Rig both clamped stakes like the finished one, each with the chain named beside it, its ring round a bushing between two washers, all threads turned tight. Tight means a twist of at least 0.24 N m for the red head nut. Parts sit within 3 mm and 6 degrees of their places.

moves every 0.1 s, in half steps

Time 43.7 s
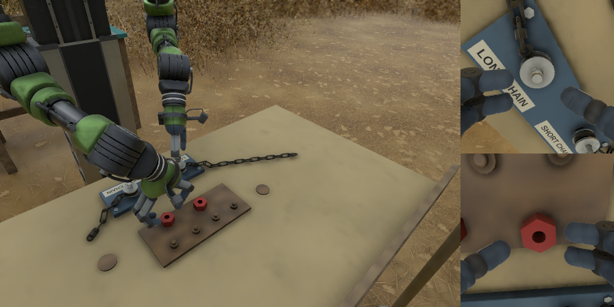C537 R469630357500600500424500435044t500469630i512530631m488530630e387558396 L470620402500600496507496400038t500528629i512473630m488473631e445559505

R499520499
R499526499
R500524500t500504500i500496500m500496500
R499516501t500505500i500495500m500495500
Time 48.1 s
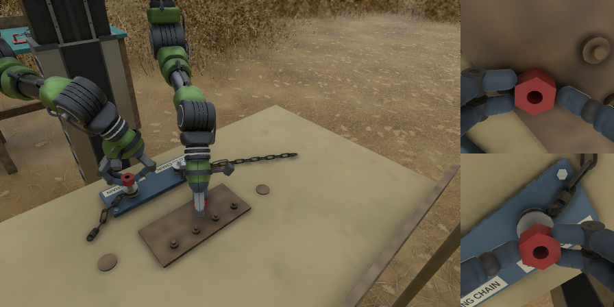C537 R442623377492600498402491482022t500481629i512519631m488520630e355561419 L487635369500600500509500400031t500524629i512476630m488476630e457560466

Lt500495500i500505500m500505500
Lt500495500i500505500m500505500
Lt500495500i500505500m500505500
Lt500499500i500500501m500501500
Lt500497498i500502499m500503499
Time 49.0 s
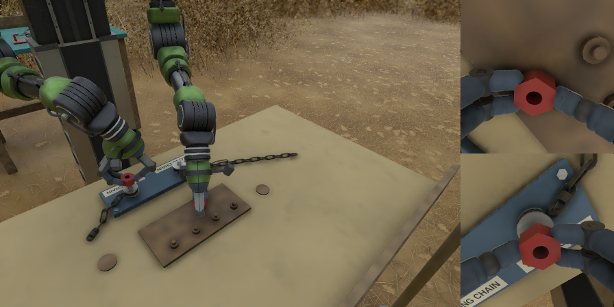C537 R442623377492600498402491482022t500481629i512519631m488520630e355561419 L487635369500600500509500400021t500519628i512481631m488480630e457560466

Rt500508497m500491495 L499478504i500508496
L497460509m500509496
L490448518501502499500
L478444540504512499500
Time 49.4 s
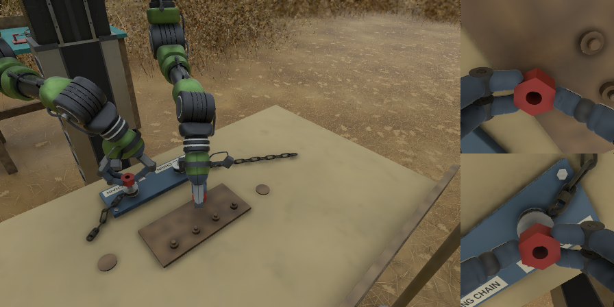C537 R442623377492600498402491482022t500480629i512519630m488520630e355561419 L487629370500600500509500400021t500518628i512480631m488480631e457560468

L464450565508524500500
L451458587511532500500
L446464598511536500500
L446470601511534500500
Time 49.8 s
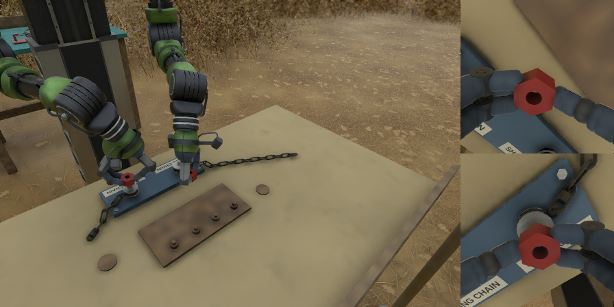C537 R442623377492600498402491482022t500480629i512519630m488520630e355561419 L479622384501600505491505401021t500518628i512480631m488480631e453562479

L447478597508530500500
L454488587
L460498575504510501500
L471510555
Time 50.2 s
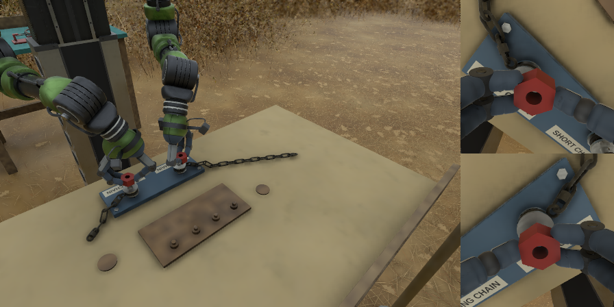C537 R442623377492600498402491482022t500480629i512519630m488520630e355561419 L472620397502600508481508402021t500518628i512480631m488480631e448561492

L481516534
L490516518t500492497i500509496
hold
hold
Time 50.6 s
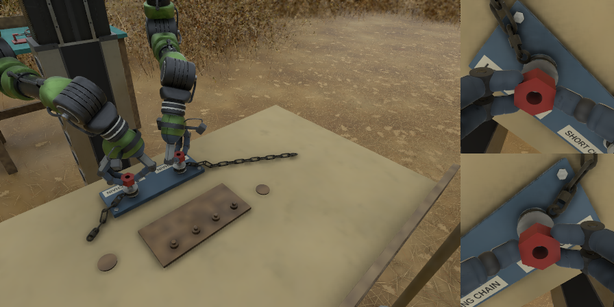C537 R442623377492600498402491482022t500480629i512519630m488520630e355561419 L470623401502600509480509402021t500519628i512481631m488480631e447561496

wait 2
R501500501 L497498500
R503502500 L499500499
R503504500 L499502499
R500506500 L499504499
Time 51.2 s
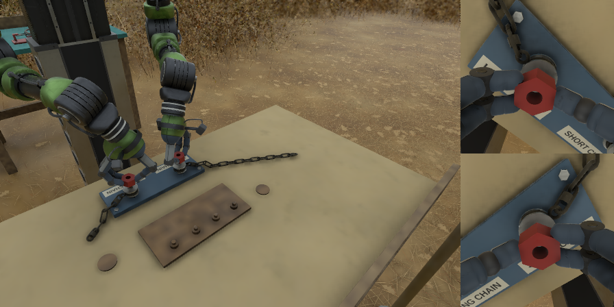C537 R442623377492600498402491482022t500480629i512519630m488520630e355561418 L470623401502600509480509402021t500519628i512481631m488480631e447561496

R499508501 L499508501
R499510501 L499510501
R499510501 L499510501
R499508501500504500500 L499508501500504500500
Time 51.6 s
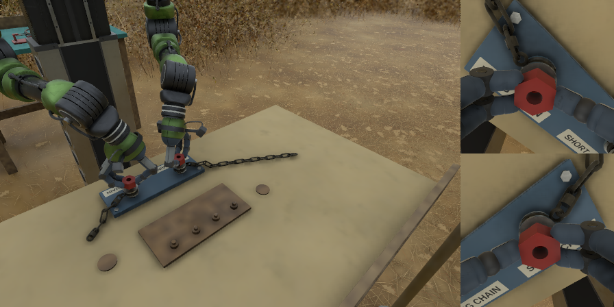C537 R442625377492600498402491482022t500480629i512519630m488520630e355561418 L470625401502600509480509402021t500519629i512481631m488480631e447561496

R500504503497524500500 L499504501499524501500
R500502503496548499500 L499502501500546503500
R500502503494564500500 L500500500500564506500
R500500503494568497500 L500500500501568507500
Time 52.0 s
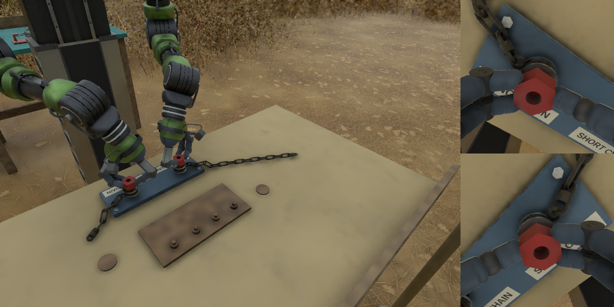C537 R442625377491600498400491503021t500481629i512519630m488520630e353561419 L470625401502600509461509408021t500518628i512481631m488480631e447561494

R501500504496550499500 L500500500500552506500
hold
hold
Lt500493497i500509495
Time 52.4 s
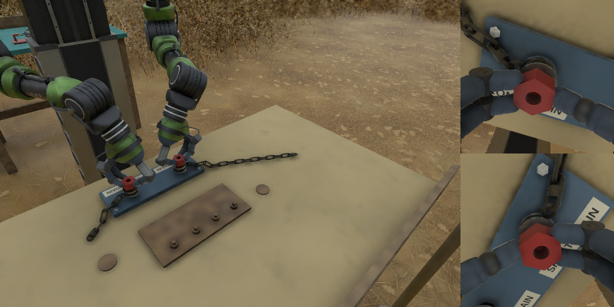C537 R442625377492600499403492524022t500481629i512519630m488520630e352560419 L470625401502600508441508420021t500518628i512480631m488480631e448561491

R501500504500502500500
hold
hold
R501500501500490500500t500503499i500496498m500495498 Lt500497499i500505498m500505498
R500500500499480499500t500499500i500499500m500499500 L500498500497502500500t500499500i500501500m500501500
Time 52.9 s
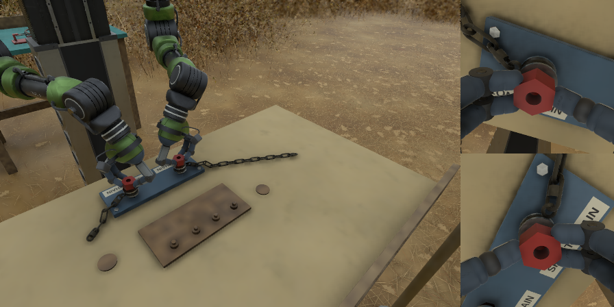C537 R442625377492600499403493524022t500481629i512519631m488521630e352560419 L470625401502600508441508420021t500518628i512480630m488480631e448561491

R500498497500470497500t500498500i500501500m500501500 L499498501497504500500t500502500i500499500m500499500
R499498496500468497500t500497500i500503500m500503500 L497498503497504500500t500503500i500497500m500497500
R496498493501466496500t500497500i500504500m500504500 L499496507497504500500t500504500i500496500m500496500
R493498493501466496500t500492500i500508500m500508500 L497496511t500509500i500492500m500492500
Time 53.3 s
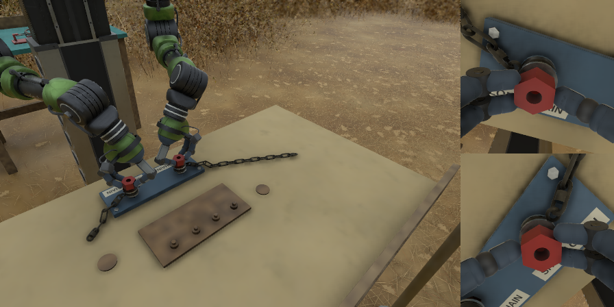C537 R442625376494600497400494507028t500478629i512522631m488524630e352560420 L469625401502600506439506421027t500522629i512478631m488477631e448561492

R490496493501466496500t500484507i500515506m500518509 L497496514496504501500t500516507i500485507m500485507
R490494493503468497500t500481516i500520515m500518515 L497496517t500519515i500479515m500480515
R490494493503468497500i500516514m500512513 L497494520496504501500t500514514i500484514
R491492492503468497500t500490509i500509509m500507508 L497492520t500510509i500491508
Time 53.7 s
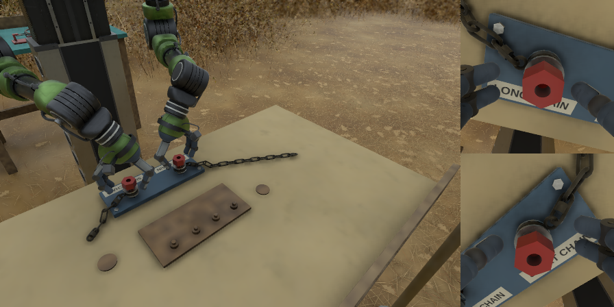C537 R441625375496600498401496488067t500459642i512542644m488543644e353560421 L469625404501600504437504422067t500541642i512457644m488456644e446561494

R493492490503468497500m500502503 L497492520496504501500t500505504
R493490490501468499500 L497492523496504501500
R494490489501468499500 L499492527496504501500
R494490489503466497500 L503490528497504500500
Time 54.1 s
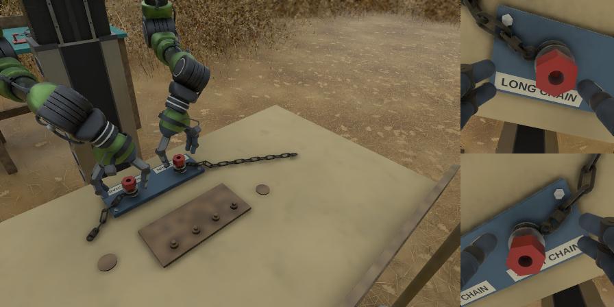C537 R440623373498600498405498469074t500454645i512545647m488545647e355561420 L469623407500600502436502423074t500546645i512455646m488455646e444560498

R496490490503466497500 L506490531497504500500
R493492487503468497500 L510492532497504500500
R480494475501478499500 L526494537497502500500
R463496464 L543498539
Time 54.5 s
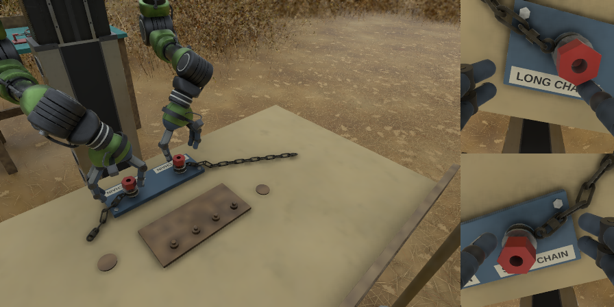C537 R439622371500600500411500454074t500454645i512545647m488545647e358561419 L470622411500600500434500425074t500546646i512455646m488455646e441560501

R449498472 L554498525
R443500489 L557498505
R446500515 L551498480
R455502534 L543498459
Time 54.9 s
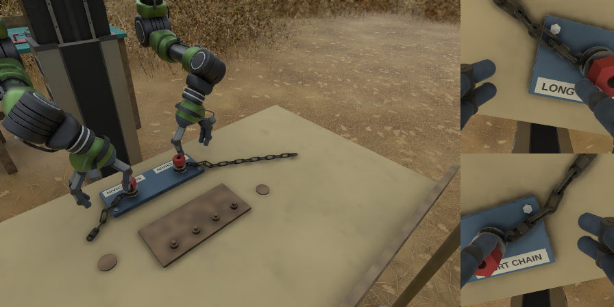C537 R431622366501600499412500452075t500453645i512545647m488545647e357561422 L478622416500600500433500426072t500544646i512455646m488455646e440560498

R469502554 L521500447
R489502560t500495500 L497500449t500507500
R515502554t500492500 L473500459t500508500
R533502541t500489500 L456500476t500509499
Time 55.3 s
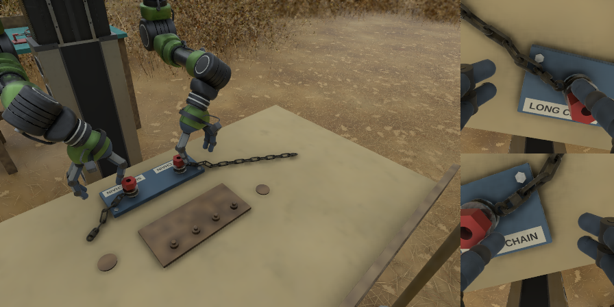C537 R427622374500600500412500452067t500461645i512545647m488545647e352559427 L481622407500600500434500425070t500542646i512455646m488455646e445561492

R547500515t500488500 L449502498t500509499
R551500491t500489500 L448502519t500507499
R544498470t500492500 L459502539t500503500
R529498456t500497500 L475500548t500499500
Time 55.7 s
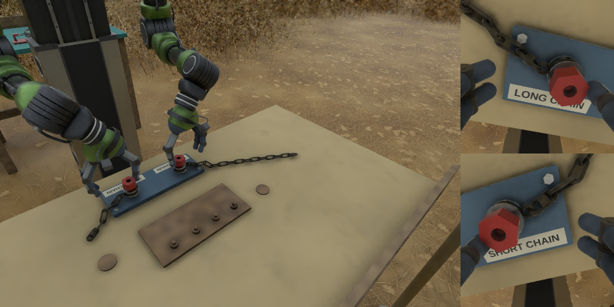C537 R434622375500600500413500451080t500448645i512545647m488545647e354560423 L474622408500600500434500425081t500553644i512455646m488455646e444561497

R508498452t500501500 L498502548t500497501
R487500456t500505500 L519500541t500495501
R467500471t500506500 L538500524t500493501
R456500488t500507500 L550500507t500492501
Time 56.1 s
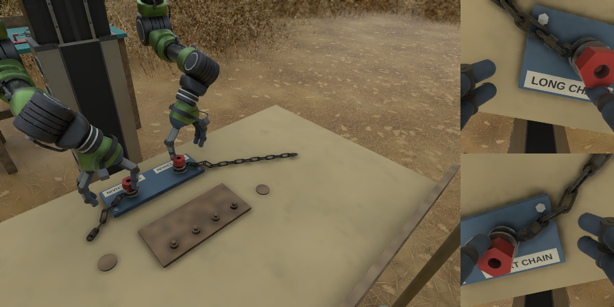C537 R435622368500600500413500451080t500448645i512545647m488545647e358561420 L474622415500600500434500425082t500553645i512455646m488455646e440560500

R452500512t500508501 L552500481t500491501
R455502534t500509501 L549500459t500492500
R467504557t500508500 L526500445t500499500
R484504565 L498500448t500504500
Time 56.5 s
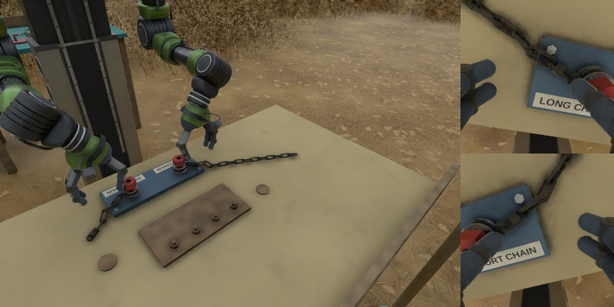C537 R428622369500600500412500453067t500461646i512545647m488545647e354560426 L483623411500600500433500426067t500539645i512455646m488455646e443561494

R510502555t500496500 L473498462t500506500
R530502541t500492501 L457500478t500508500
R545502517t500490501 L449500498t500509500
R549500492t500489500 L445502519t500510500
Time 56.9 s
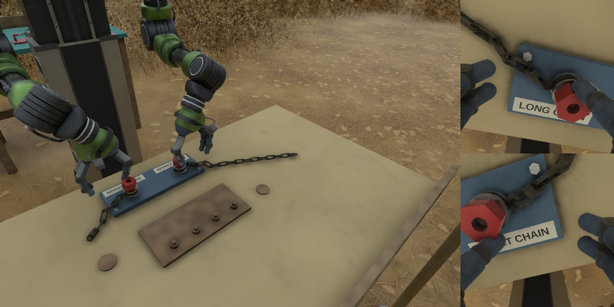C537 R429623376500600500413500451066t500462646i512545647m488545647e351559426 L480622405501600499435500424070t500541646i512455646m488455646e445561493

R544498470t500490500 L454502541
R533498452t500494499 L474502550
R511500449 L500502548t500497500
R488500452t500502500 L522502541t500495500
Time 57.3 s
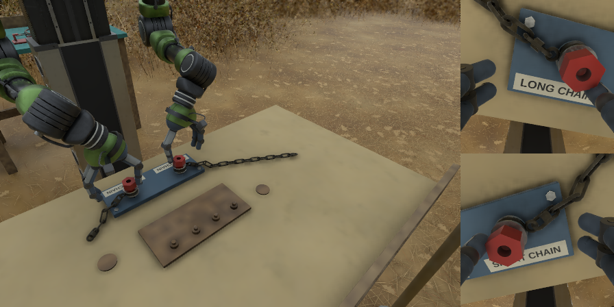C537 R436623371500600500413500451080t500448645i512545647m488545647e357561420 L473623412500600500434500425080t500552645i512455646m488455646e441560500

R469500469t500504500 L538500524t500494500
R455500486t500505501 L550500507t500492501
R451500510t500507501 L552498481t500491501
R454502533t500508501 L548498457t500493501
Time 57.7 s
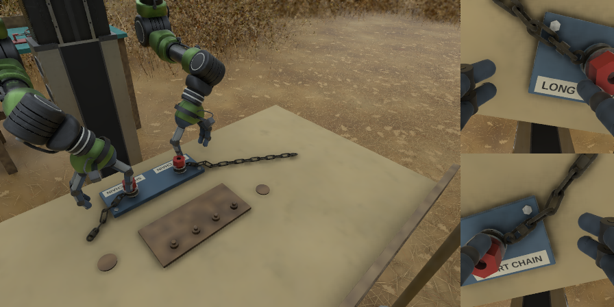C537 R431622366501600499412500453079t500449645i512545647m488545647e358561422 L479623415500600500433500426071t500543646i512455646m488455646e440560498

R468502555t500508500 L524500447
R485504567 L497500449t500504500
R510502558t500496500 L473500462t500506500
R530502544t500492500 L459500476t500508500
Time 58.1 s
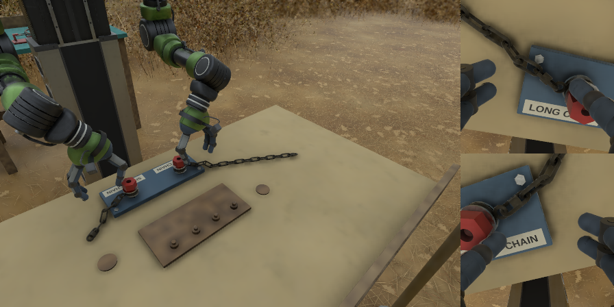C537 R427623374500600500412500452065t500463645i512545647m488545647e352559427 L481623407500600500434500425067t500539646i512455646m488455646e445561492

R545502517t500490500 L449500498t500509500
R551500494t500489500 L445502519t500509499
R544498470t500490500 L454502541t500505499
R533498452t500494500 L474502550
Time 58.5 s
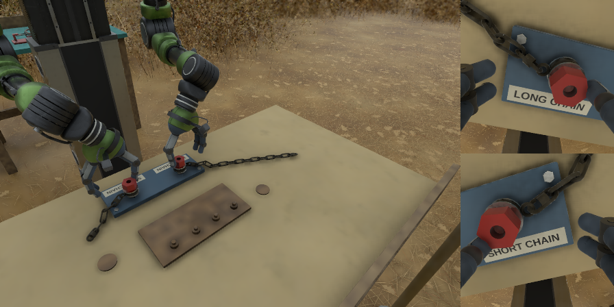C537 R434623375500600500413500450078t500450645i512545647m488545647e354560423 L474623408501600500435500424080t500552645i512455646m488455646e444561497

R511498449 L499502547t500497500
R490500453t500502500 L519502541t500495500
R467500471t500504500 L538500524t500493501
R456500488t500505500 L550498507t500492501
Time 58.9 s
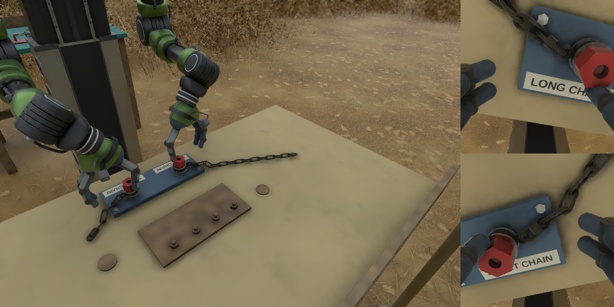C537 R434623367500600500413500451081t500447645i512545647m488545647e359561420 L475623415500600500433500425081t500553645i512455646m488455646e440560500

R451500510t500507501 L554498483t500490501
R455502534t500508501 L549498459t500492500
R468504555t500508501 L525500446t500499500
R485504567t500501500 L498500451t500503500
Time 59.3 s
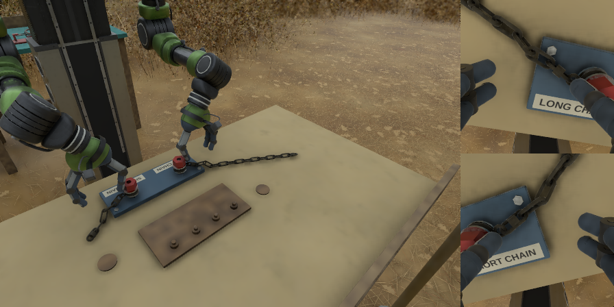C537 R428623369500600500412500453068t500460646i512545647m488545647e355560426 L483623411500600500433500426067t500539645i512455646m488455646e443561494

R510504558t500496500 L473500462t500505500
R530502544t500492500 L459500476t500507500
R545500517t500490500 L449500498t500509500
R549500495t500489500 L446502515t500511500
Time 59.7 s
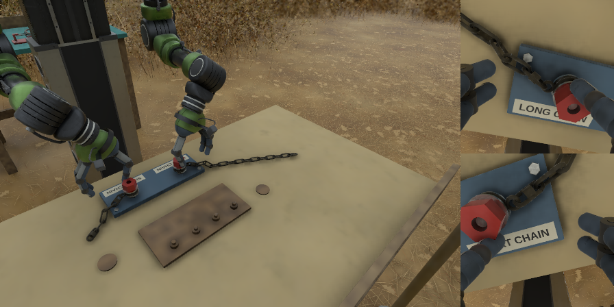C537 R430624377499600500413500451068t500460645i512545647m488545647e351559426 L479623405501600499435500424071t500542645i512455646m488455646e445561493

R538498487t500489500 L454502524t500508500
hold
Lt500498500
Rt500501500 Lt500497500
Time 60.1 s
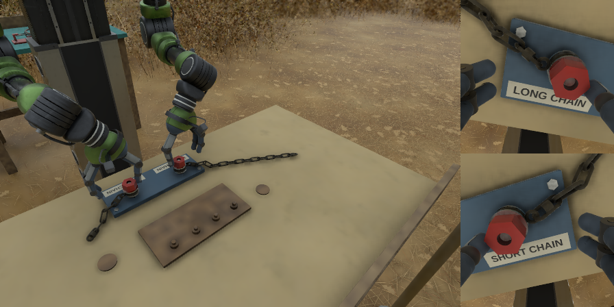C537 R435623375500600500413500451079t500449645i512545647m488545647e354560422 L473623408500600500434500425079t500551645i512455646m488455646e444561497

Rt500502500 Lt500496500
Rt500503500 Lt500496500
Rt500504500 Lt500495500
R500498500t500504500 L499500504t500495501
R504500484t500504500 L496500516t500495501
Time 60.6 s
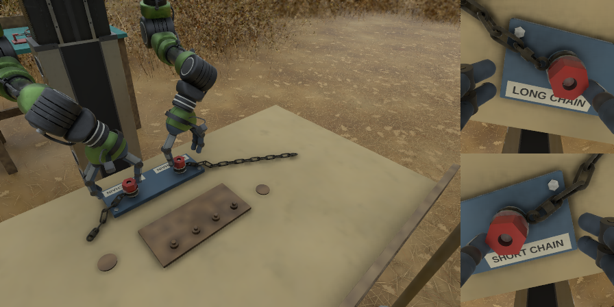C537 R435623375500600500413500451078t500450645i512545647m488545647e354560422 L473623408500600500434500425077t500549645i512455646m488455646e444561497

R508500469t500505500 L495500531t500495501
R501500456 L502500541t500494500
R488500455t500506500 L515502542
R469500466t500507500 L530500532t500493500
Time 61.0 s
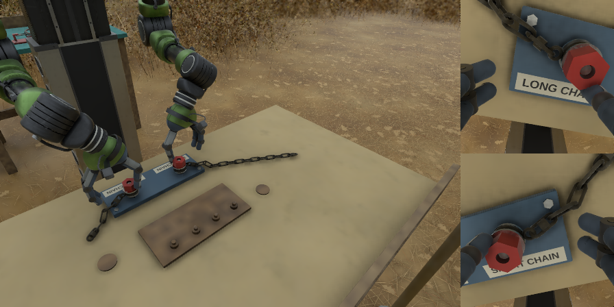C537 R436624369500600500413500451077t500450645i512545647m488545647e358561420 L473623413500600500434500425077t500548646i512455646m488455646e441560500

R456500482t500508500 L543500519t500493500
R451500505 L548498500t500494500
R454500524 L549498484499496499500
R462502544 L539498485500484500500t500501500
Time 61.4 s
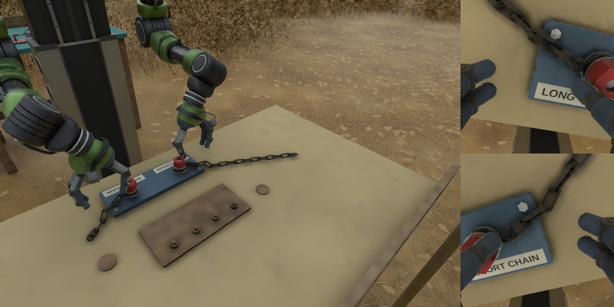C537 R429623367500600500412500452068t500459645i512545647m488545647e356560424 L480624415500600500433500425067t500539646i512455646m488455646e441560497

R478500551500494500500t500498500 L530498493500468500500t500504500
R488500544500484500500t500496500 L513500490500458500500t500505500
R492500534500470500500t500493501 L500500477499454499500t500500495i500505494m500506494
R506498523500460500500t500495500 L484500462500454497500t500497493i500506493
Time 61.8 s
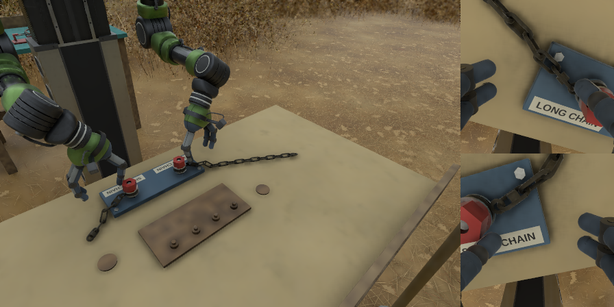C537 R426624374500600500416500446071t500457645i512545647m488545647e352559427 L483624412500600500450500414070t500543645i512456645m488456645e441560496

R524498518500456500500t500501496i500496496m500496496 L468500452501454499500t500496493i500506493m500506493
R543500519501454501500t500504493i500495494m500495494 L451500450500456500500t500496493i500505493m500504493
R554500519501454501500t500505493i500495493m500495493 L440500452499458501500t500496493i500505493m500504493
R561500515500454500500t500504493i500496493m500496493 L439504465497470500500t500495493i500504493m500504493
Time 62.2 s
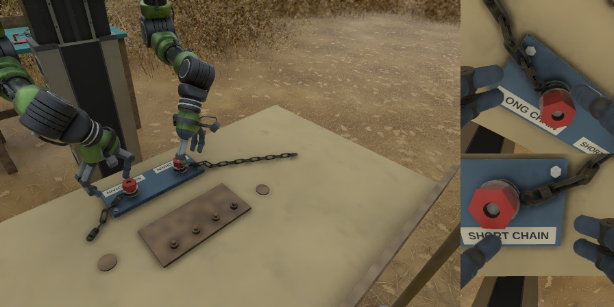C537 R431624377500600500433500426063t500460640i512539641m488539641e356561422 L477624404500600501474501404056t500537635i512465636m488464636e444560498

R558500512500456500500t500505493i500496493m500496493 L445506479t500495494i500504495m500505495
R545504505500456500500t500505493i500496493m500495493 L462510493t500495496i500504497m500505497
R531506500501456499500t500505494i500496494m500495494 L480510500t500495498i500505499m500505499
R518510496501456499500t500505496i500495496m500495496 L493512501i500505500
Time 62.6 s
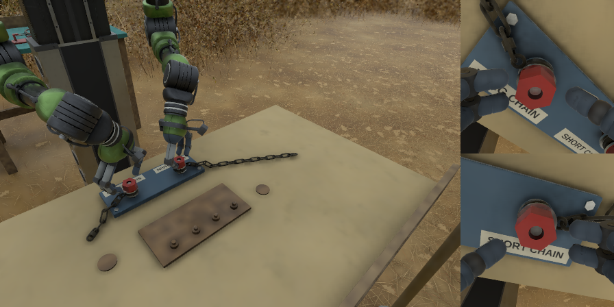C537 R440624378500600500454499411050t500466631i512534633m488533633e363562415 L470625401500600500481500402044t500531629i512470631m488470631e446560500

R513510496501458499500t500505498i500495498m500495498 L499510501t500495500i500505500m500505500
R508510497500470500500i500496499m500496499 L500510500t500495500i500505500m500505500
R503510500t500505500i500494500m500495500 L500508500t500495500i500505500m500505500
R500510500t500505500i500495500m500495500 L499506501t500495500i500505500m500505500
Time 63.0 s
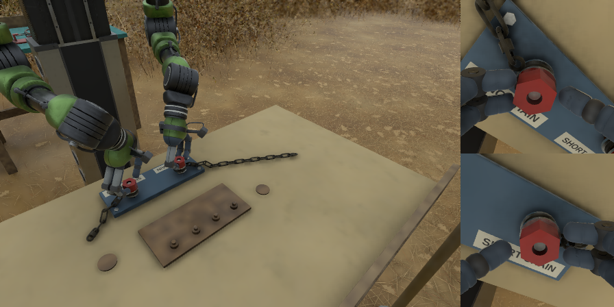C537 R442626378500600500471500404041t500470630i512529631m488529631e367562411 L470627401500600500481500402034t500526629i512475631m488475631e446560500

R499510501t500505500i500495500m500495500 Lt500495500i500505500m500505500
R499506501t500505500i500495500m500495500 Lt500495500i500505500m500505500
Rt500505500i500495500m500495500 Lt500495500i500505500m500505500
Rt500505500i500495500m500495500 Lt500498500i500499500m500500499
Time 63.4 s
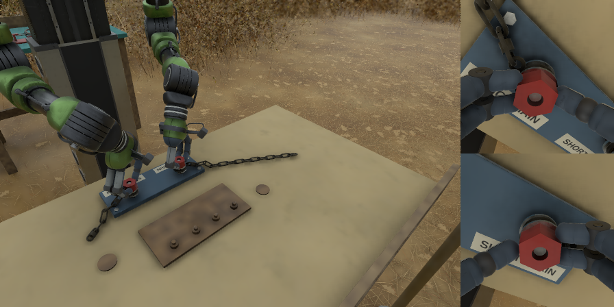C537 R442628378500600500472500404028t500477629i512522631m488522631e368562411 L470628401500600500481500402023t500521630i512480631m488480631e446560500

Rt500505500i500495500m500495500 L499500501500506500500t500493496i500506497m500506497
R499500501t500505500i500495500m500501500 L499500501500538500500t500486491i500512494m500512494
R499500501500506500500t500507496i500494497m500494497 L499500501500574500500t500486491
R499500501500538500500t500515490i500489494m500488494 L499498501500604500500t500485491i500513494m500513494
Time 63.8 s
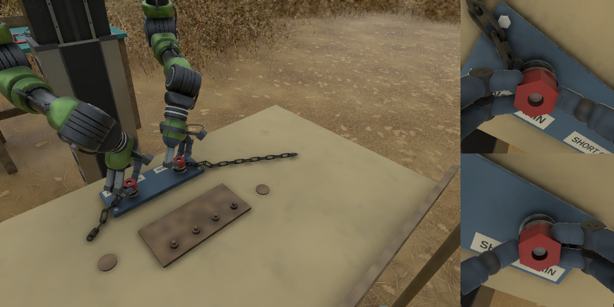C537 R442628378500600500472500404023t500481630i512519632m488521631e368562411 L470628401500600500464501407022t500519629i512481630m488481630e446561498

R499500501500574500500t500516488i500487492m500486493 L499498501500616500500t500484489i500514493m500514493
R499500501500604500500t500515490i500488493m500487494 L499498501499620501500t500482488i500516492m500515492
R499498501500616500500t500516489i500486492m500485493 L499498501499620501500t500481487i500516491m500516491
R499498501501620499500t500518488i500485492m500484492 L499498501499622501500
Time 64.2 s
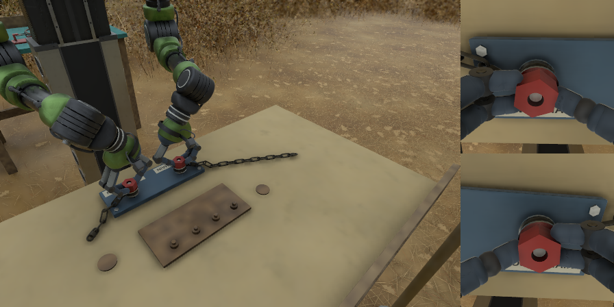C537 R442628377499600499430499429021t500481628i512519631m488520630e361562416 L469628402501600501414501448021t500519628i512480630m488481630e449562489

R499498501500620497500t500519487i500484491m500483492 L500498500499616501500i500517491m500516492
R499498501500622497500 L501498499500584503500
R497498503500616497500 L501496496500548503500
R499498504501584496500 L501496493
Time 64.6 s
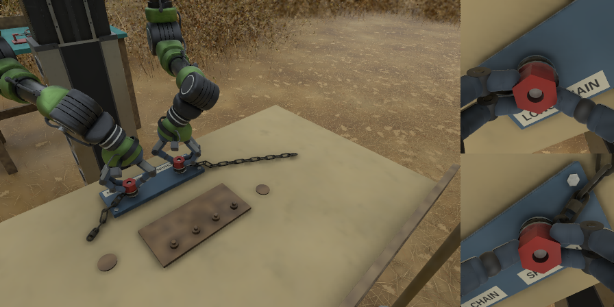C537 R442628377498600499401498488021t500482628i512519631m488521631e353560420 L469628403501600501400501497020t500518628i512479630m488484630e452562481

R499498507501548496500 Lt500482489i500519491m500512493
L500496492
hold
hold
